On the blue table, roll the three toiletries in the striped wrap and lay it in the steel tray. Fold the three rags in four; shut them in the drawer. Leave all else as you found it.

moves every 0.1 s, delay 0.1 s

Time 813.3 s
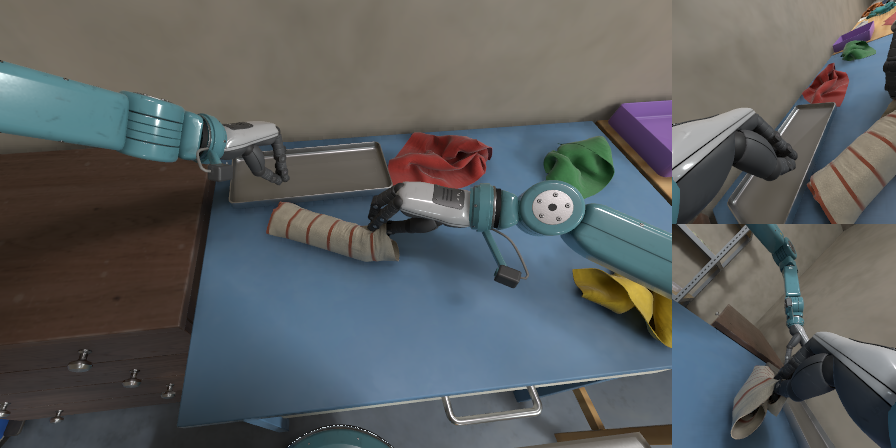C554 R516600322441579517424439522000t513540625i518551625m505547625e618574265 L476599349528596502450517415000t513460623i522452625m504450625e406515288 E494554

R500502499 L498499495499498500500
R500503500 L497498495499498500500
R500503501 L497498495499498500500
R500502501 L498499495499498499500
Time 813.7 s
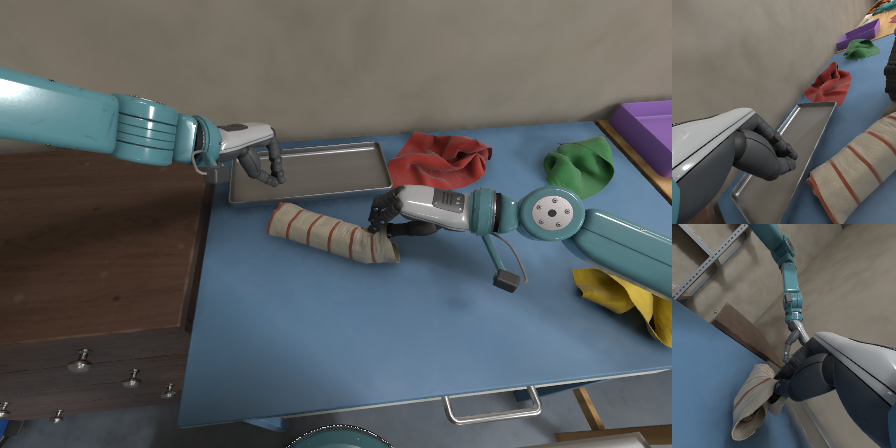C554 R516601322441579518424439523000t513540625i518551625m505547625e618574265 L474598346528596503453516413000t513460623i522452625m504450625e404515287 E494554

R500502501 L498499495e496498497
R500503501 L497499495500498500500
R500503501 L497499495500498500500
R500503501 L497499495499498500500
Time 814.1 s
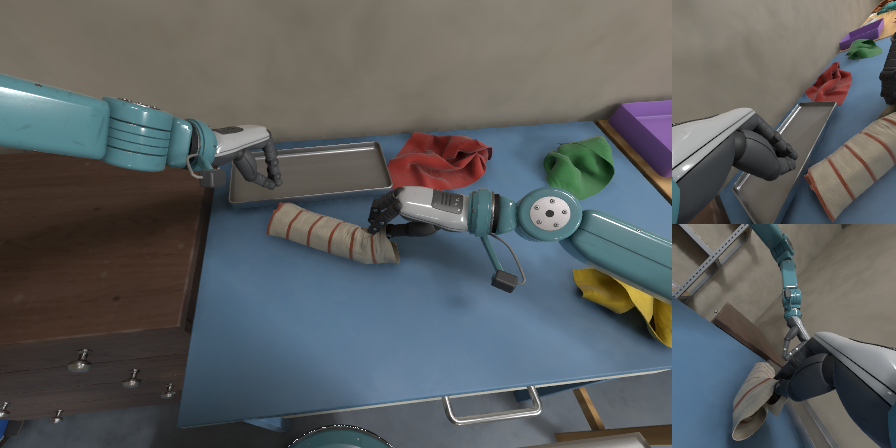C554 R516602322441579518424439523000t513540625i518551625m505547625e618575264 L473597344529596503456516412000t513460623i522452625m504450625e402514286 E494554

R500503501 L498500495499498500500
R500503501 L498499495499498500500
R500503501 L497499494
R500503501 L497499495500498500500
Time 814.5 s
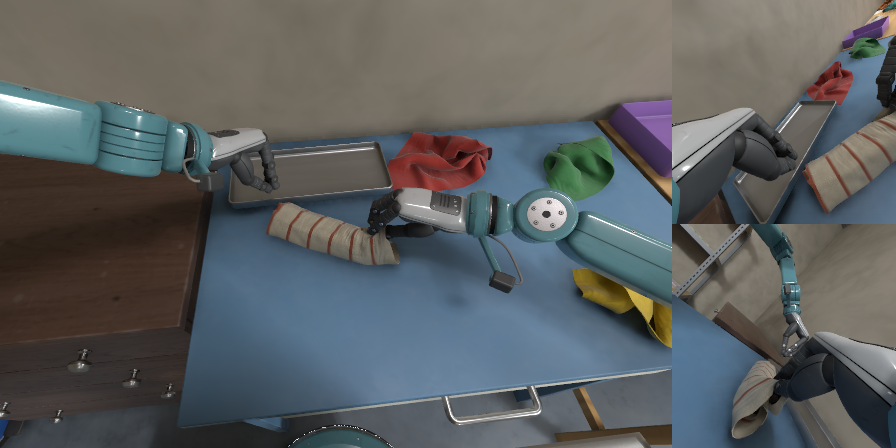C554 R516603322441579518424439523000t513540625i518551625m505547625e617576264 L472597342529596502458515410000t513460623i522452625m504450625e400514284 E494554

R500503501 L497499495500498500500
R500503501 L497499495499498500500
R500503501 L498499495499498500500
R500503501 L498499495499498500500
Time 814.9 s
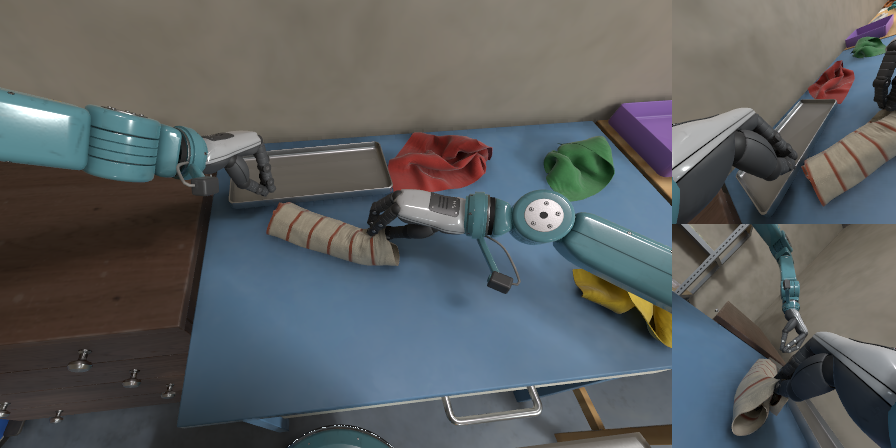C554 R516605323441579518424439523000t513540625i518551625m505547625e617577264 L471597340529596503461514409000t513460623i522452625m504450625e398514283 E494554

R500504502 L498499495499498500500
R500504503 L497499495
R500504503 L498500495500498500500
R500504504 L499500497t501497499e494505497
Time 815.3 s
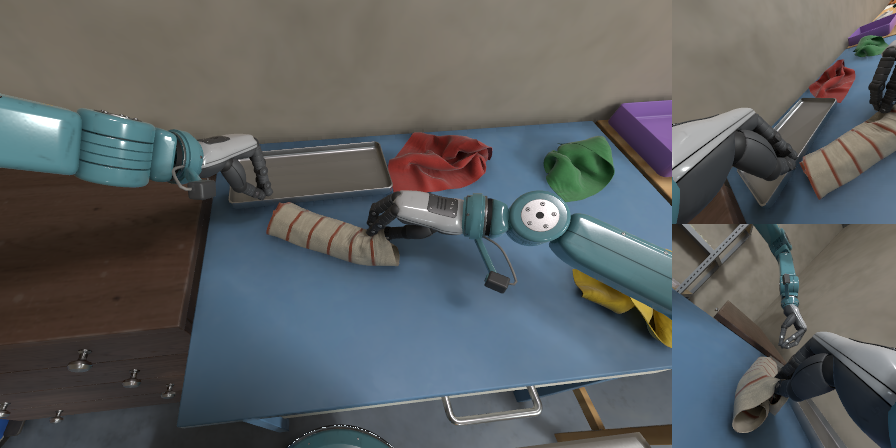C554 R516606324441579518424439523000t513540625i518551625m505547625e616578264 L470596338529596503463514408000t513460623i522452625m504450625e396514282 E494554

R500505504 L500500497499499500500e495506498
R500505504 L500500498499499500500
R501505504 L500501498
R501504504 L499500498500499500500
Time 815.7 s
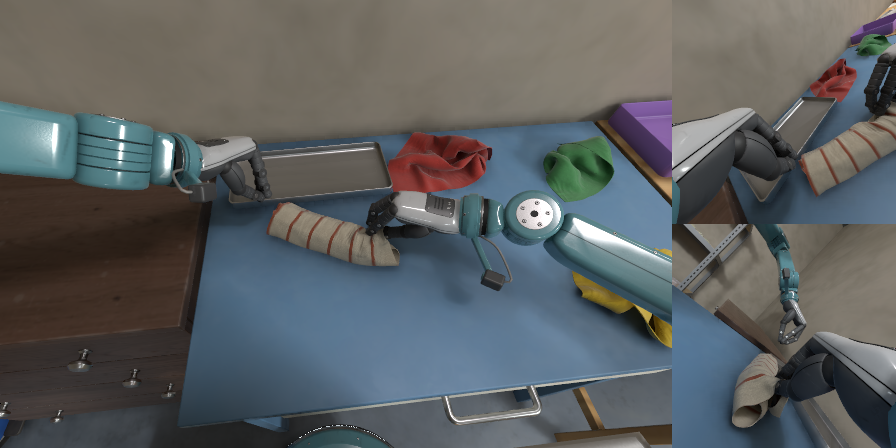C554 R516608325441579518424439523000t513540625i518551625m505547625e615580265 L470596337529596502465513407000t513460623i522452625m504450625e394516281 E494554

R500504504 L499500498
R500504504 L500500498500499500500i500498500e497505499
R500504504 L500500498499498500500e495506498
R501504504 Le495506498
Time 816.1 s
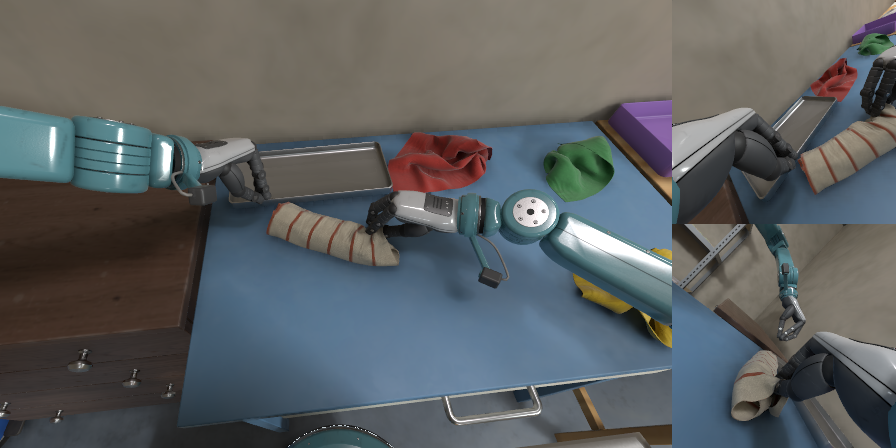C554 R517610327441579518424439523000t513540625i518551625m505547625e613581265 L470596336529596503467513407000t513460623i522452625m504450625e393517280 E494554

R501504503 L500500498
R500503502 Li501497500
R500501501
Li501497500
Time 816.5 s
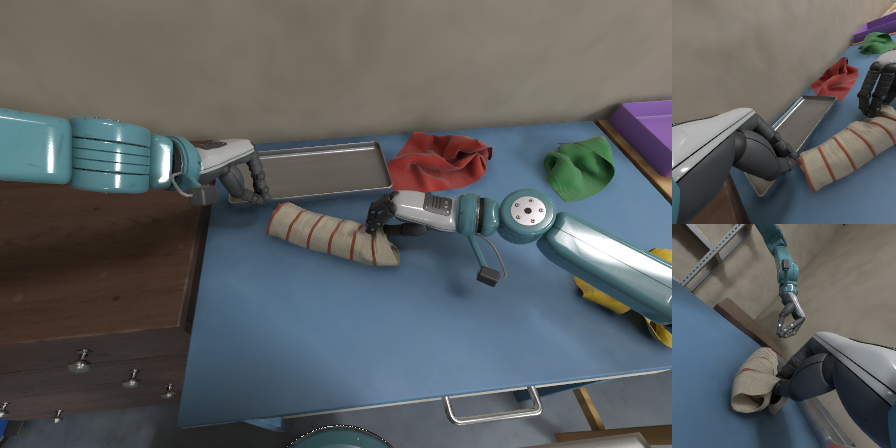C554 R517611328441579518424439523000t513540625i518551625m505547625e612582265 L470596335529596502467512406000t513460623i522452625m504450625e392519280 E494554

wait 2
Rt503516494i502488495m500496497
R500501500t502504498i503499499m499506500
R501501500t502491499i502513500m500516500
R501501500t501485500i501517500m500521501
Rt500485500i501517500m500515500
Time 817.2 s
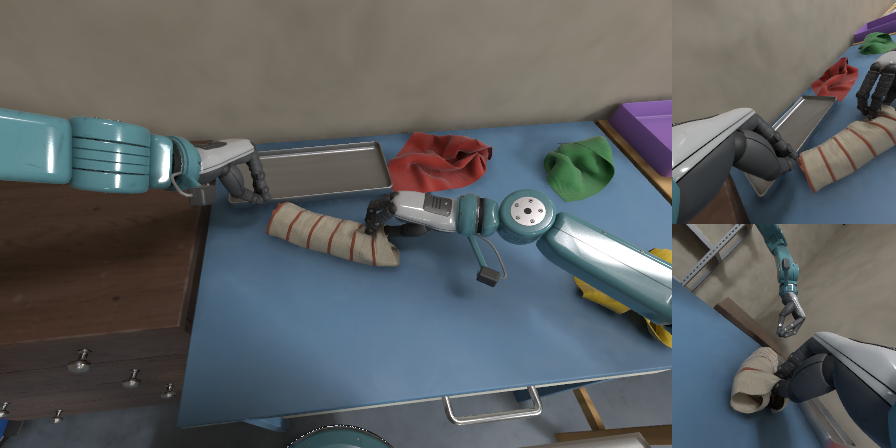C554 R517611328441579518424439523000t515539624i520553625m504554625e612582265 L470596335529596502467512406000t513460623i522452625m504450625e392519280 E494554

R500501500t500492500i501508500
R500501500
R500501500
L500500500500499500500
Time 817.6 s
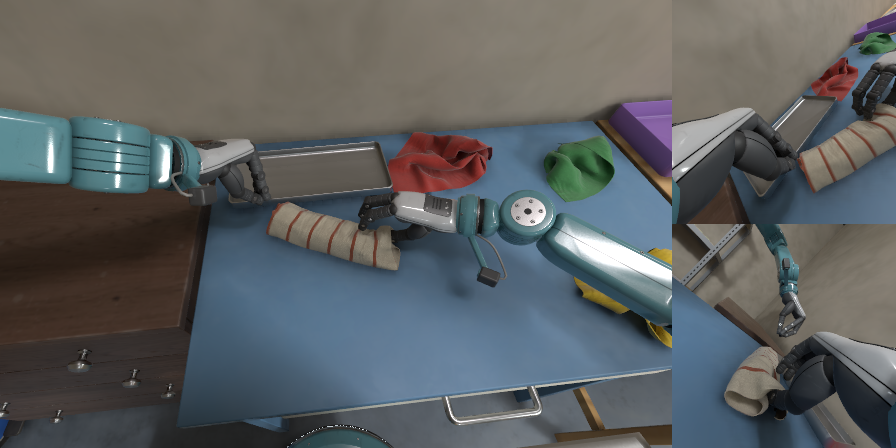C554 R517612328441579518424439523028t515525624i521569625m504569625e612582265 L470596335529596502467512406000t513460623i522452625m504450625e392519280 E494554

hold
hold
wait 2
R500500499
hold
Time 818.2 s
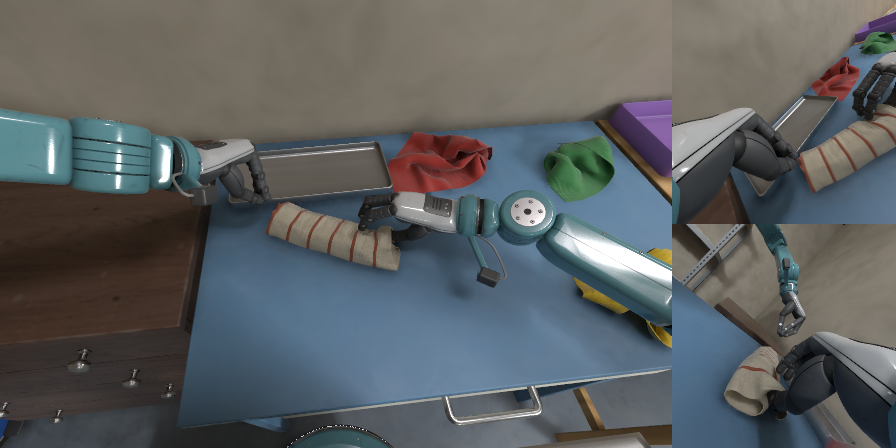C554 R517612328441579518424439523029t515525624i521569625m504569625e612582265 L470596335529596503468512406000t513460623i522452625m504450625e392519280 E494554

hold
Li500497500
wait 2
R506499501
R512499501500500501500
R515499501e506495495
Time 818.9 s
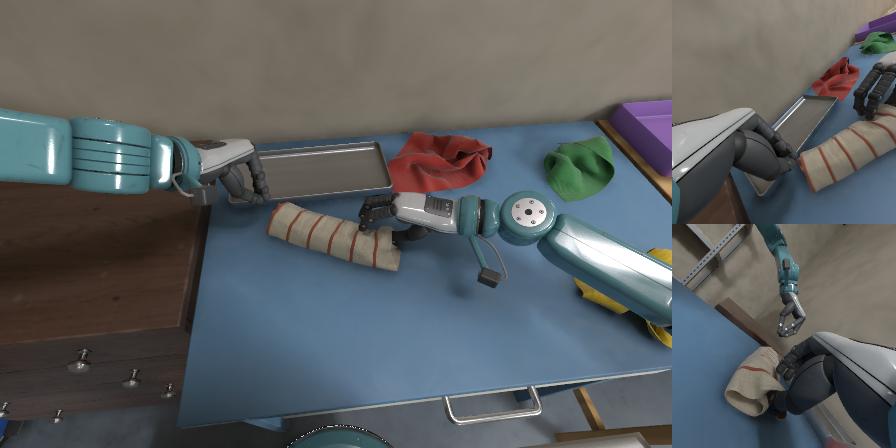C554 R518612328441579518424439523029t515525624i521569625m504569625e613582264 L470596335529596503468512406000t513460623i522452625m504450625e392519280 E494554

R514498501 Lt501498499
R512495501500501499500
R510493499499503498500 Li501497500
R507490499499504496500 Li501497500
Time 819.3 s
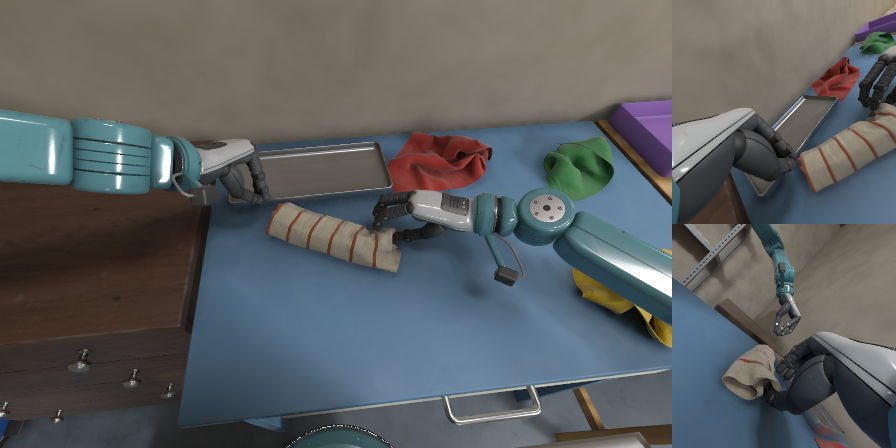C554 R524611329441579518425438523029t515525624i521569625m504569625e616580262 L470596335529596503468512406000t513460623i522452625m504450625e392519280 E494554

R505489499499505496500 Li501497500
R503492499
hold
hold
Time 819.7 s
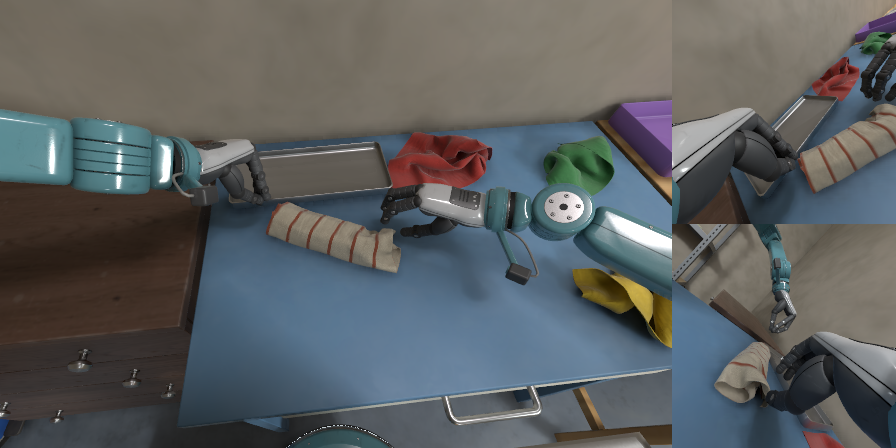C554 R526607328446582520424442529029t515525624i521569625m504569625e620574262 L470596335529596503468512406000t513460623i522452625m504450625e392519280 E494554

hold
R499499499498504498500t500494500i500506500m500506500 L501500499t501501501i501493502m500497501
R498497498497507496500t500489500i500511500m500511500 L503500498t500517503i502479504m499485503
R497494498497509496500t500484500i500515500m500515500 L505500498t500535502i502462503m499467502
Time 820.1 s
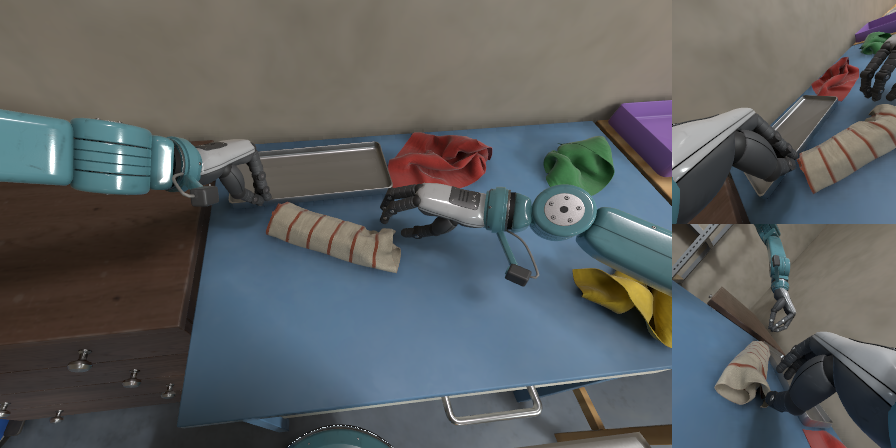C554 R526607328448583521424444532035t515522624i521572625m504572625e621572262 L470596335529596503468512406000t513461624i522450626m504448625e392519280 E494554

R496493496497510496500t500482500i500517500m500517500e505486504 L505501498t500537500i500461500m500467500
R495493495497510496500t500486500i500513500m500513500e501498500 L506501497t501524498i499472497
R494492495496512494500e496511496 L507501496i498483497m501486498
R494491497495515493500e491520496 L508501497t501503499i499490497m500493499
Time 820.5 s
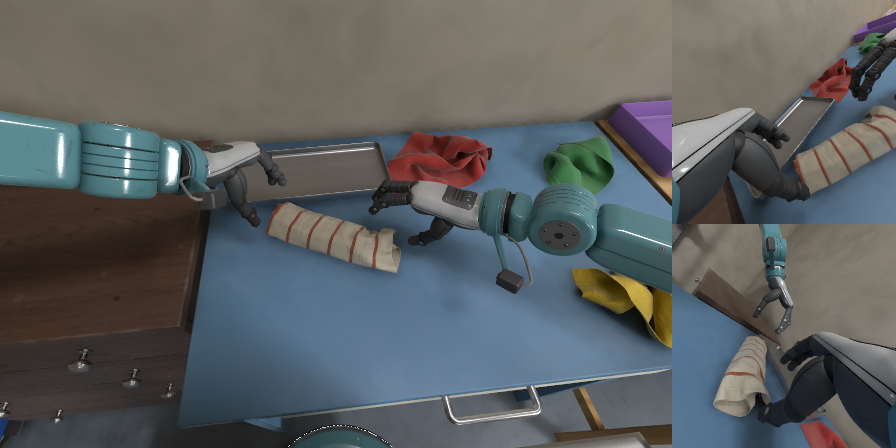C554 R525604326457587524425451545073t515503624i522591626m504591625e623567264 L472597334529596503468512406071t514498625i523411628m504413626e393520281 E494554

R495490498495517493500 L508501497500499500500i499498498
R495491498495517494500 L508501496
R495492498495517494500 L507501497
R495493498495517495500 L507501497499500499500t501499501i500501500
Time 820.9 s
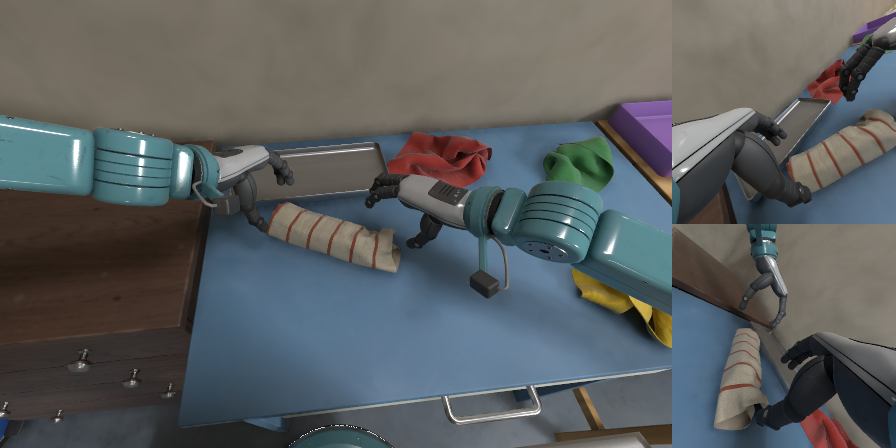C554 R523601325471592525435462565076t515501624i522592626m504592625e618576264 L476597333529596503469512406077t514500624i521407625m504408626e394522282 E494554

R495496498494517499500 L507501498t501499500
R494499498493516502500 L506502498498499500500
R494501499493516503500 L505502498
R494501499493516504500 L505502499498499500500
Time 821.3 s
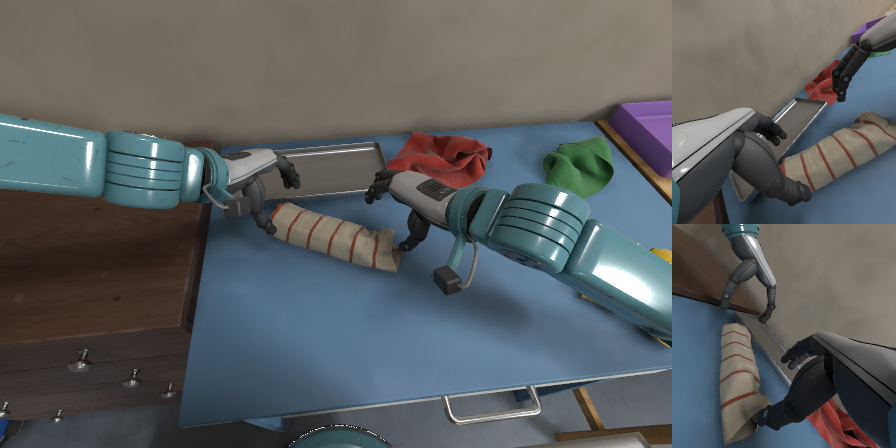C554 R521599324478595522453469583076t515501624i522592626m504592625e608585267 L478598332529596501470510405076t515499624i521408626m504408626e396522284 E494554

R493501498493515504500 L506503499497500500500
R494502498493515504500 L506503498497500500500
R494502499492516503500 L505502498498499500500
R493502499492516503500e475511508 L505502498498499500500
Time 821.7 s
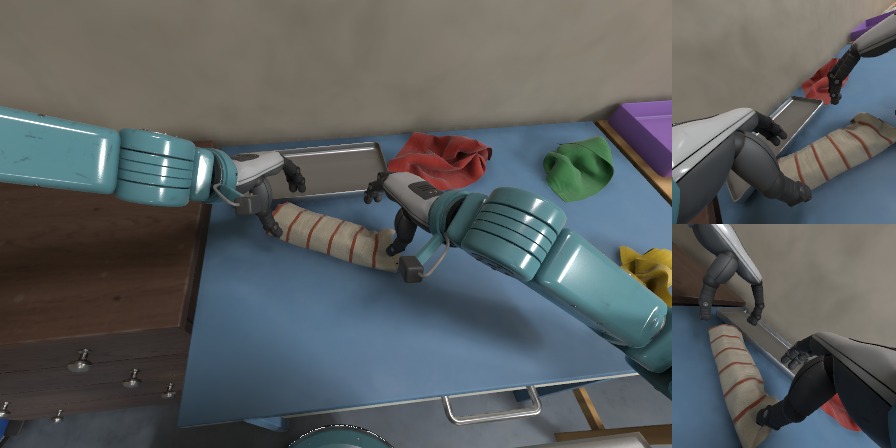C554 R518600323476596518475477594076t515501624i522592626m504592625e599592269 L481599331529596498471507405076t515499624i521408626m504408626e398522285 E494554

R493501499493516504500e479507511 L506502498498500500500
R494501498493516504500e479506509 L506502499498500500500
R495501498493515504500 L506502499498499500500
R494501499493515503500 L505502498498499500500
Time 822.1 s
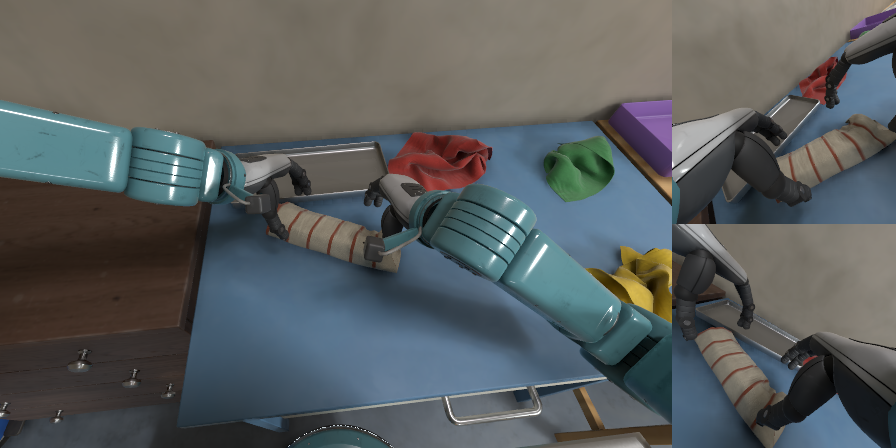C554 R515600322474596513499487599076t515501624i522592626m504592625e589596272 L483600330529596495471504404076t515499624i521408626m504408626e400522287 E494554

R494502499492516503500 L505502498498499500500
R494501499493515504500 L505502499498499500500
R495501499495512503500 L505502499498500500500
R497501499496509502500 L504501499
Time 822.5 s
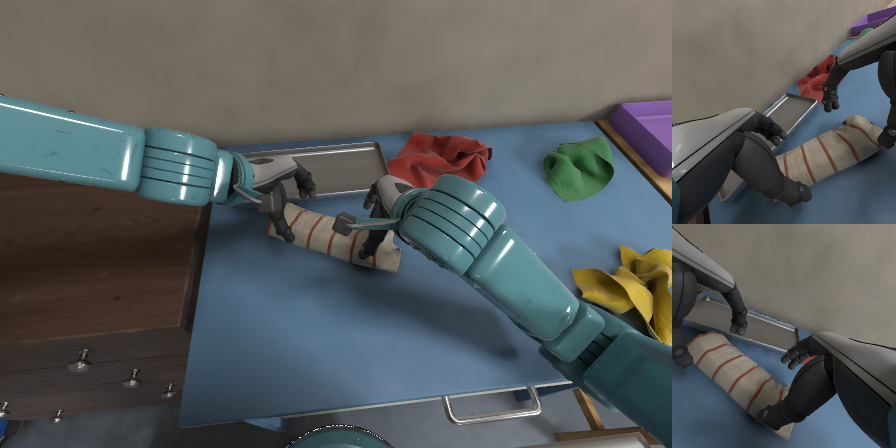C554 R513601322471595509522497598076t515501624i522592626m504592625e578599274 L485601329529595493473501404076t515499624i521408626m504408626e403522288 E494554

hold
R499500500
hold
hold
Rt500498500i500502500m500502500 L500501500t500502500i500498500m500498500
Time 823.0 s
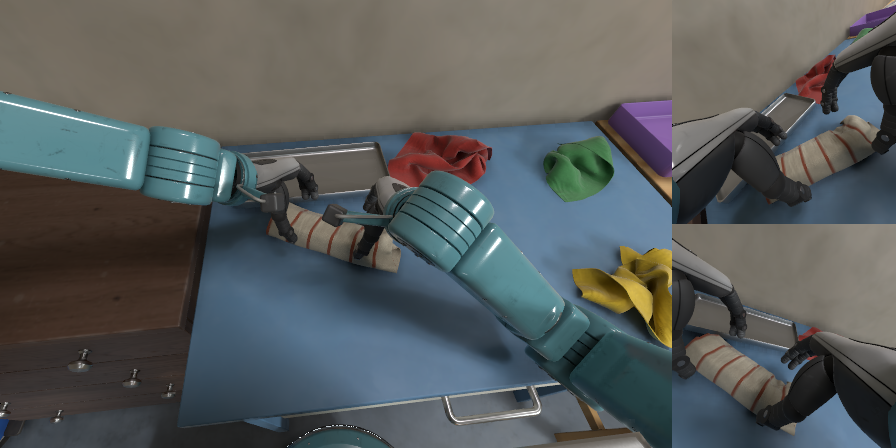C554 R512601322471595508527500596076t515501624i522592626m504592625e574600274 L486601329529595492472500404076t515499624i521408626m504408626e403522289 E494554

R501502500500501500500 L500503501
R501505501t500499500 L500504502500501500500
R500506501500501500500 L501505502
R500505501501501500500 L501506502500501500500
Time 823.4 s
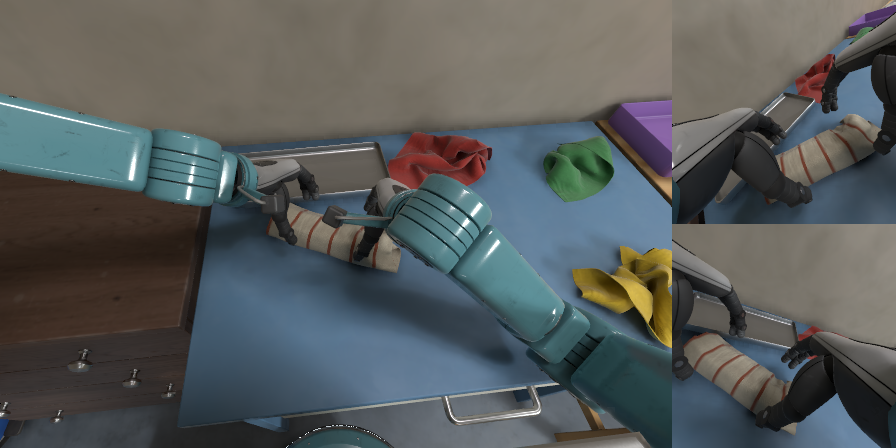C554 R512602322471595508528500596080t515499624i522594626m504594625e574600273 L486602329529595492471500404079t515500624i522406626m504406626e404523289 E494554

R500505500501501500500 L500506502500502500500
R500506500 L500506501
R501506500500501499500 L501505501500501500500
R501506501 L501505502501501500500
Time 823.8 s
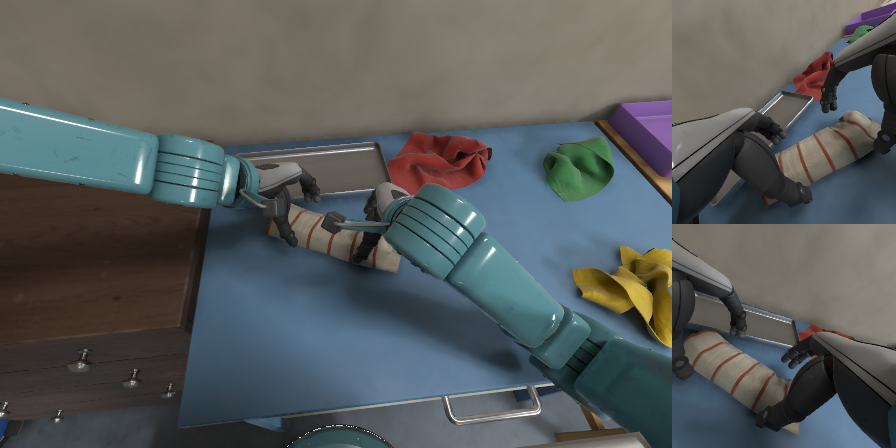C554 R512605322471595510529499596080t515499624i522594626m504594625e575601272 L486605330529595491469500405079t515500624i522406626m504406626e404524290 E494554

R500505501501501500500 L500505502501502500500
R500505500501502500500 L500506501
R500505500 L501506501500501500500
R500506501 L501506501500501500500
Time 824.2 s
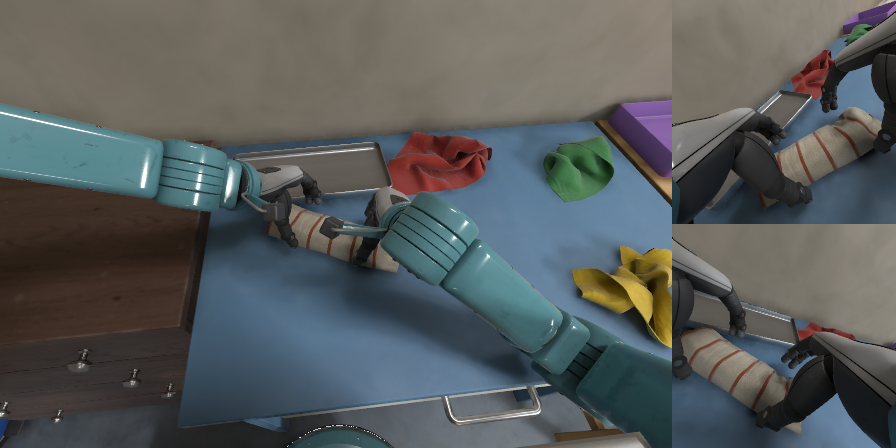C554 R513607322472595511532498595080t515499624i522594626m504594625e576601271 L487607331529595491468501405079t515500624i522406626m504406626e404526290 E494554

R500506501 L500506501
R500506500 L500506501
R500505500501501500500 L500505501501500499500
R501506500 L500505500
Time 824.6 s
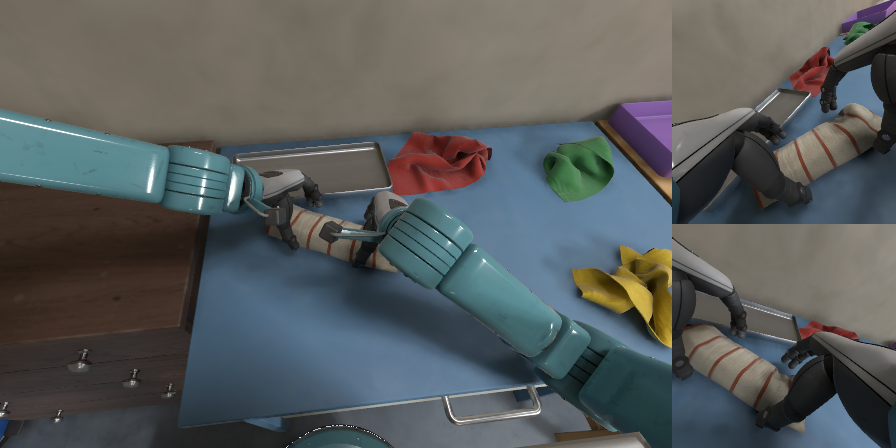C554 R513609323472595511532498595080t515499624i522594626m504594625e576602269 L487609331529595491467501406079t515500624i522406626m504406626e405528291 E494554

R500506500 L500506500
R500506500 L500506500e501502501
R500506500 L500506500
R500506500e504499500 L500505500
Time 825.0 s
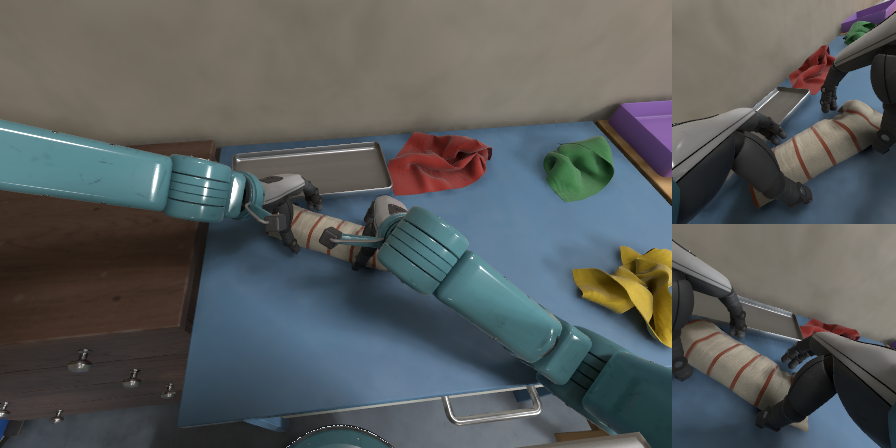C554 R513612323472595512532498595080t515499624i522594626m504594625e577602268 L487612331529595492467502406079t515500624i522406626m504406626e404531291 E494554

R500505500 L500506500
R500505500501500499500 L500506500501500500500
R500506500 L500506500
R500505500 L500505500
